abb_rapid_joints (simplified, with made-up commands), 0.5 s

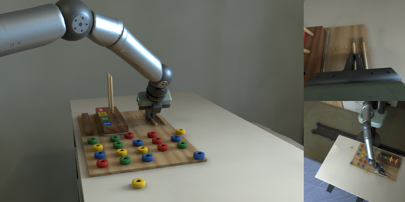R joints -19 72 14 55 35 43 88, 661 433 25, 0 64 -77, 100 -1 0, 9. Torso joints 518. Base. Camera 352 -701 371, 26 93 -24, 96 -27 -2
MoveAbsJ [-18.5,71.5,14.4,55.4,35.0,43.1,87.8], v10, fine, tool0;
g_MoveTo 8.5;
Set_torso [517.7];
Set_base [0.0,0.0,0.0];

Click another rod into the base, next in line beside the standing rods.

MoveAbsJ [-19.7,67.5,12.5,57.9,32.9,43.4,87.9], v60, fine, tool0;
g_MoveTo 0.0;
Set_base [0.0,-0.1,0.0];
